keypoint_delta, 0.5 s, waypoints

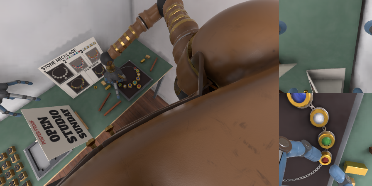R -192 772 434, 0 100 0, -98 0 -21, 28, tips 0 -24 163, 146 0 158, 0 24 163, -145 0 158. L -758 643 238, 15 98 14, -99 14 10, 190, tips 0 105 179, 105 0 179, 0 -105 179, -105 0 179. Base. Camera 811, 0 92 40, 100 0 0

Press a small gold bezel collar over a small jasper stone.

R500498500489500498510500503t500505500i500500500m500495500r499500499 L500500500505499500496501501t500500500i500500501m500500501r500500501 B500500500
